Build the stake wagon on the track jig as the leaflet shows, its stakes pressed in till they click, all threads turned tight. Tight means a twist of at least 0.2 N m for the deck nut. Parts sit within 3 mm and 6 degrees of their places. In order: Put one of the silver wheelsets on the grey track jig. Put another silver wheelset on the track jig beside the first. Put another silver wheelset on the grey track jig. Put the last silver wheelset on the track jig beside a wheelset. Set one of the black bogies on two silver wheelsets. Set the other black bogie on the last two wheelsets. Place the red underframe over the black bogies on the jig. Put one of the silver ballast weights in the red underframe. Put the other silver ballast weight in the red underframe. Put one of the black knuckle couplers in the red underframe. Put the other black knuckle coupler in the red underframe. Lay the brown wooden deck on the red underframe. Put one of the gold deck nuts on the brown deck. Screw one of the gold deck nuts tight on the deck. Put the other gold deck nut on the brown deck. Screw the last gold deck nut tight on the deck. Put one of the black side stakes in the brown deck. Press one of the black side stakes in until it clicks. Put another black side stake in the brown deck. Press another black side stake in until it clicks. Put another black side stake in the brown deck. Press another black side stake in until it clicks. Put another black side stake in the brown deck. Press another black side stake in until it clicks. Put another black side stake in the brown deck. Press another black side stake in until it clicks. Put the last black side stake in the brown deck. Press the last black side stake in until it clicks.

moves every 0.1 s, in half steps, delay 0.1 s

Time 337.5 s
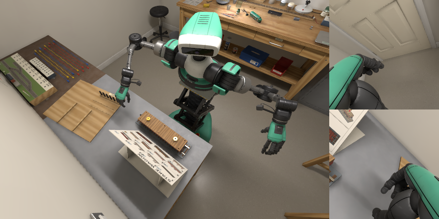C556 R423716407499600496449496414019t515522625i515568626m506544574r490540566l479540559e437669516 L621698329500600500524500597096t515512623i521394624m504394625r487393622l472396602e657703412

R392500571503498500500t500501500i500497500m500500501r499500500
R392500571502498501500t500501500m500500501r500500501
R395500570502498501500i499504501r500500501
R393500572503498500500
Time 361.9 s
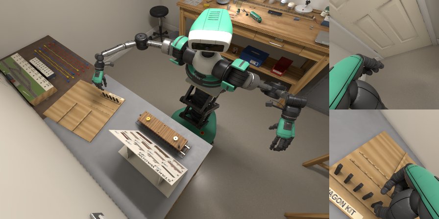C556 R375715446501600499471499404010t515529625i515566625m507543574r490540566l479539559e449669516 L634698333500600500525500597096t515512623i521394624m504394625r487393622l472396602e670702417

R467536494500526500500
R485522497
R496510499
hold
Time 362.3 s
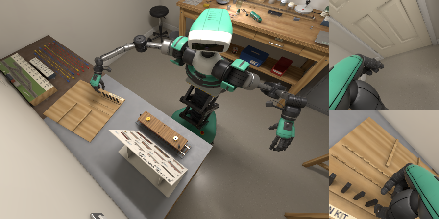C556 R367722444501600499453500412010t515529625i515566625m507543574r490540566l479539559e447670511 L633698333500600500525500597096t515512623i521394624m504394625r487393622l472396602e670702417

hold
hold
R500508500499500502500
R497516500499502502500
R497530500
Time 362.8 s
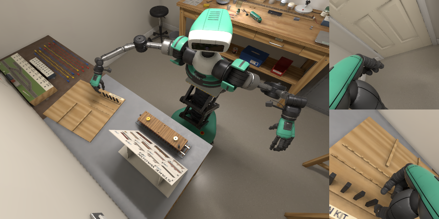C556 R367723444501600499453499412010t515529625i515566625m507543574r490540566l479539559e447670511 L634698333500600500525500597096t515512623i521394624m504394625r487393622l472396602e670702417

R498536499
R500540500
R500536500
R500526500
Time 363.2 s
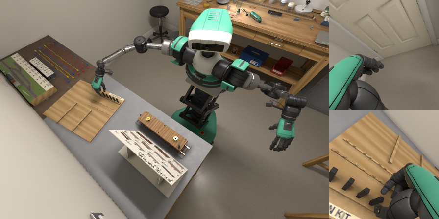C556 R367729444500600498452499412010t515529625i515566625m507543574r490540566l479539559e447672511 L634698333500600500525500597096t515512623i521394624m504394625r487393622l472396602e670702417

R500514500
R500504500
hold
hold
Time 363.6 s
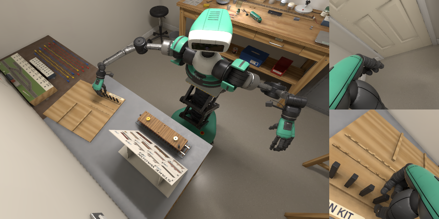C556 R367733444500600498452499412010t515529625i515566625m507543574r490540566l479539559e447674510 L634698333500600500525500597096t515512623i521394624m504394625r487393622l472396602e670702417

Rt500505500i500496501
hold
Rt500505500i501495500
Rt500505500i501492500
Rt500505500
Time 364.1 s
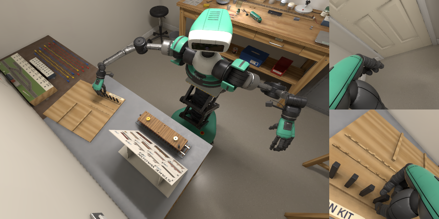C556 R367733444500600498452499412004t515534625i515562626m507543574r490540566l479539559e447674510 L634698333500600500525500597096t515512623i521394624m504394625r487393622l472396602e670702417

Rt500505500i501493500
Rt500502499i501495498
Rt501507497i502490496m500501499r500500499l500500499
Rt502512495i502488495m500500497r500500497l501500497
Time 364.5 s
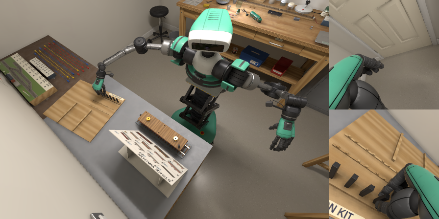C556 R367733444500600498452499412000t515536625i516556627m507543574r490540566l479539559e447674510 L634698333500600500525500597096t515512623i521394624m504394625r487393622l472396602e670702417

Rt502516495i501490496m500500497
R502492501t502515495i501492496m500500497r500500497l501501497
R502476501i501492496m500500497r500500497
R500448500m500500497r500500497l500500498
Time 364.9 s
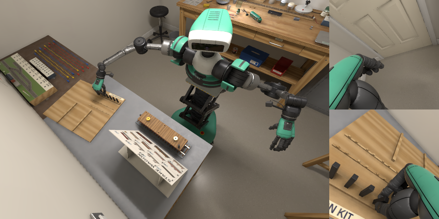C556 R367733444500600498452499412000t515534625i516552626m507543570r490540563l479539556e447674510 L634699333500600500525500597096t515512623i521394624m504394625r487393622l472396602e670702417

R500420500m500500497r500500497l500500498e500472503
R506398495500498500500
R515386489500496500500i501492497m500500497r500501497l500501498
R542408471500490500500
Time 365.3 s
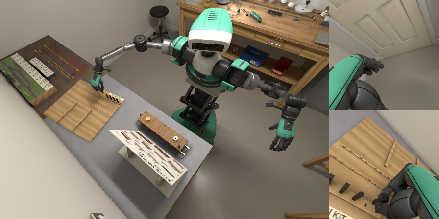C556 R367719444500600498453498412000t515534625i516552626m507544567r490540559l479540554e447669512 L633698333500600500525500597096t515512623i521394624m504394625r487393622l472396602e670702417

R576450448500480500500
R604486431500472500500m500501498r500501499l500501499
R614500424501470498500
R617500423500470497500e502496511
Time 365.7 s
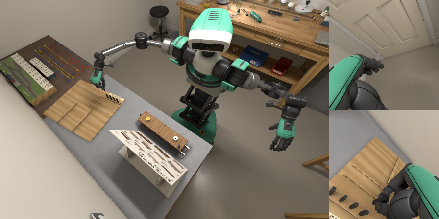C556 R380707435499600498463498407000t515534625i516552626m507544564r490541557l479541552e449667516 L634699333500600500525500597096t515512623i521394624m504394625r487393622l472396602e670702417

R618500422500470497500i501493497m500501499r499501499l500501499e500492500
R617500423500470497500
R616500422500470497500
R616500422498470499500
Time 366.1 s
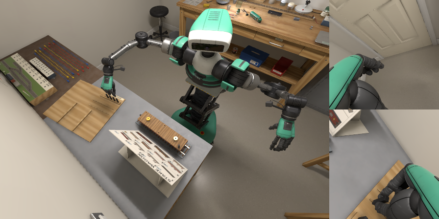C556 R404707420500600499483499401000t515534625i516552626m507545562r490542556l478542551e449666516 L634699333500600500525500597096t515512623i521394624m504394625r487393622l472396602e670702417

R616500422498470499500
R617500423500470500500e488486458
R617500423501470498500e488482450
R614498424498470499500e490482444
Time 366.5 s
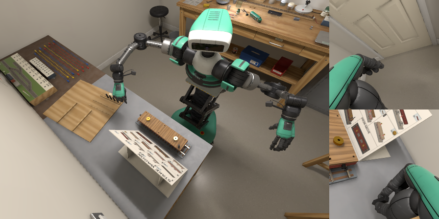C556 R427707405501600499503499400000t515534625i516552626m507545562r490542556l478542551e447665510 L634698333500600500525500597096t515512623i521394624m504394625r487393622l472396602e670702417

R614500424498470499500e490488437
R614498424498470499500e493484429
R616500425501470498500e496486422
R614498424498470499500t503515495i501493497r500501500e501486415
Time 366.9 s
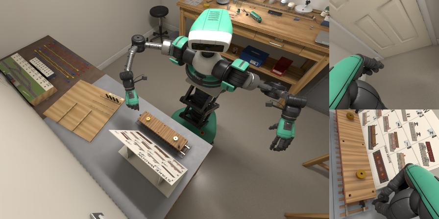C556 R450707390501600499524499403000t515534625i516552626m507545562r490542556l478542551e445662497 L634699333500600500525500597096t515512623i521394624m504394625r487393622l472396602e670702416

R617500423498470499500e507488407
R616500425500470500500e513492402
R614498424500470500500e520496399
R614500424498472499500e528496397
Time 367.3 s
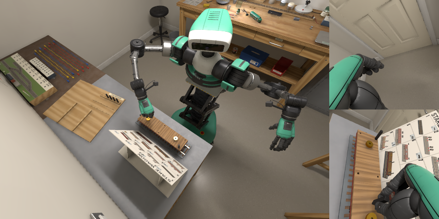C556 R470707377501600500541499409000t515534625i516552626m507545562r490543556l478542551e447659479 L634698333500600500525500597096t515512623i521394624m504394625r487393622l472396602e670702417

R614500424498472499500e536500396
R614498424498470499500e546500396
R616500425500470500500
R614500424500472500500
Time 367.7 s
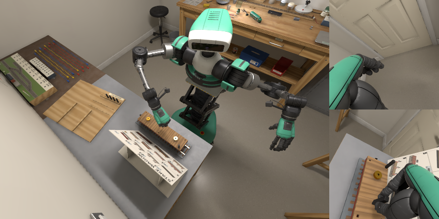C556 R496707360502600501561500421000t515534625i516552626m507545562r490543556l478542551e454659458 L634699333500600500525500597096t515512623i521394624m504394625r487393622l472396602e670702417

R614498424497472500500
R596508436497476500500e574518415
R567526457497482500500e554516447
R532534479
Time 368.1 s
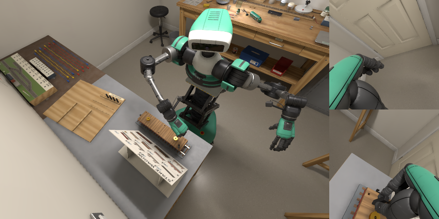C556 R519707346501600501575500434000t515534625i516553626m507545562r490543556l478542551e468662438 L634699333500600500525500597096t515512623i521394624m504394625r487393622l472396602e670702417

R510530492498496499500
R500520500
hold
hold
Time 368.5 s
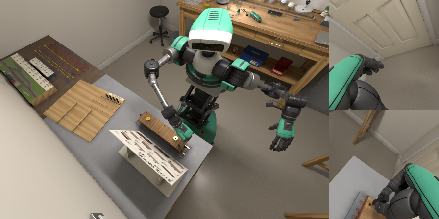C556 R523713343502600501578499438000t515534625i516553626m507545562r490543556l478542551e472665434 L633698333500600500525500597096t515512623i521394624m504394625r487393622l472396602e670702417

hold
hold
Rt503516495i501494497
hold
R498498499
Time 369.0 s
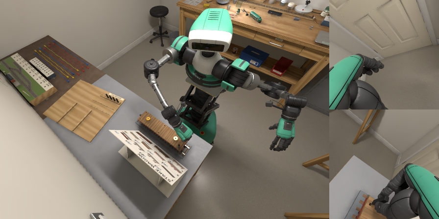C556 R523713343502600501578499438000t515534625i516553626m507545562r490543556l478542551e472665434 L634699333500600500525500597096t515512623i521394624m504394625r487393622l472396602e670702417

R497498500
hold
hold
hold
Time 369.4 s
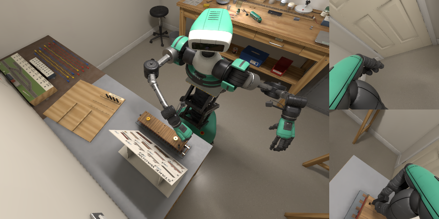C556 R523713343502600500578499438000t515534625i516553626m507545562r490543556l478542551e472665434 L634699333500600500525500597096t515512623i521394624m504394625r487393622l472396602e670702417

R501502498502504501500
R503504500502506501500
R504508498502508504500
R503512500502508504500
R503512500
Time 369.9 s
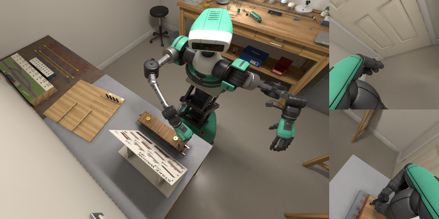C556 R523714343500600502576501435000t515534625i516553626m507545562r490543556l478542551e472664434 L634699333500600500525500597096t515512623i521394624m504394625r487393622l472396602e670702417

R502508501
R500504500500502500500
hold
hold
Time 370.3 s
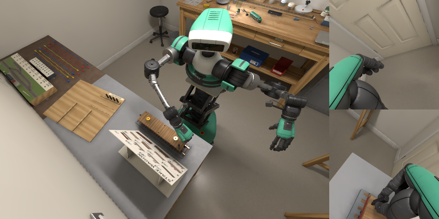C556 R523716343499600502574502433000t515534625i516553626m507545562r490543556l478542551e473664434 L634699333500600500525500597096t515512623i521394624m504394625r487393622l472396602e670702417

hold
R500500500500498500500
R500500500500496500500
R500504500
R500508500
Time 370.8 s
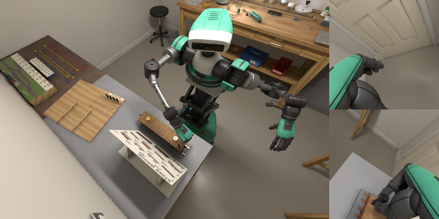C556 R523716343499600502575502434000t515534625i516553626m507545562r490543556l478542551e473665433 L634699333500600500525500597096t515512623i521394624m504394625r487393622l472396602e670702417

R500508500
R500506500
hold
hold
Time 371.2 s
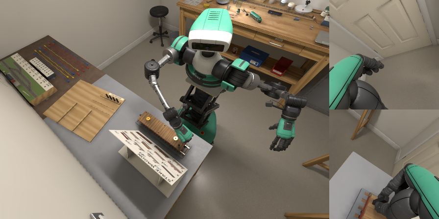C556 R523718342499600502575502434000t515534625i516553626m507545562r490543556l478542551e473666433 L634699333500600500525500597096t515512623i521394624m504394625r487393622l472396602e670702417

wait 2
R498500499
hold
R498500499
hold
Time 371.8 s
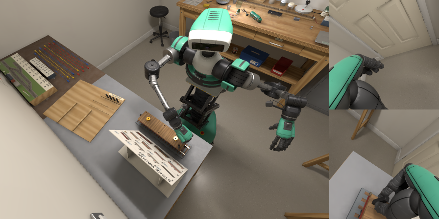C556 R523718342499600502575502434000t516534625i516553626m507545562r490543556l478542551e473666433 L634699333500600500525500597096t515512623i521394624m504394625r487393622l472396602e670702417

hold
R498498499
hold
R497500498
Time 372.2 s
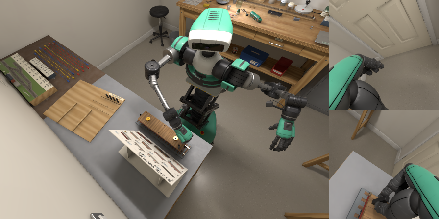C556 R523718342499600502575502434000t516534625i516553626m507545562r490543556l478542551e473666433 L634699333500600500525500597096t515512623i521394624m504394625r487393622l472396602e670702417

R497500498
hold
hold
hold
R502500501
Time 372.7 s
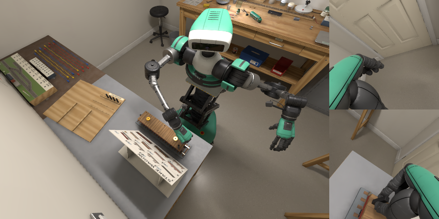C556 R523718342500600502575502434000t516534625i516553626m507545562r490543556l478542551e473666433 L634699333500600500525500597096t515512623i521394624m504394625r487393622l472396602e670702417

hold
R500500503
R500498503
hold
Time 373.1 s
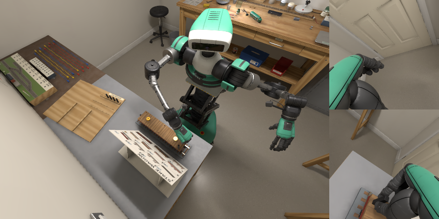C556 R523718342499600502575502434000t516534625i516553626m507545562r490543556l478542551e473666433 L634699333500600500525500597096t515512623i521394624m504394625r487393622l472396602e670702417

hold
hold
R500500500t501508498i501497499
Rt501500500i500501500
Rt500499500
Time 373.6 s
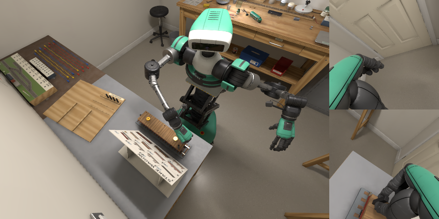C556 R523718342499600502575502434000t516534625i516553626m507545562r490543556l478542551e473666433 L634699333500600500525500597096t515512623i521394624m504394625r487393622l472396602e670702417

Rt500499500i499502501
Rt500499500i499504501
Rt500499499i499504500
Rt500496499i499508499m500499504r500498503l500498503
